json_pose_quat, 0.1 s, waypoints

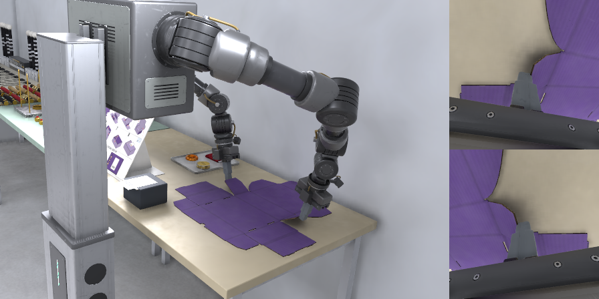R 536 -252 43, 0 28 -96, -3 -96 -28, 0. L 544 131 42, -1 -28 -96, -1 -96 28, 0. Base. Camera -568 -1089 716, 63 71 -32, 76 -65 6
{"right": {"position": [0.536, -0.252, 0.043], "rotation": [0.142, -0.990, 0.013, 0.000], "gripper": 0.000}, "left": {"position": [0.544, 0.131, 0.042], "rotation": [0.144, 0.990, -0.005, -0.002], "gripper": 0.000}, "base": [0.000, 0.000, 0.000]}

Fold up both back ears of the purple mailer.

{"right": {"position": [0.534, -0.224, 0.053], "rotation": [0.168, -0.986, 0.012, 0.000]}, "left": {"position": [0.546, 0.102, 0.062], "rotation": [0.169, 0.986, -0.006, -0.003]}}
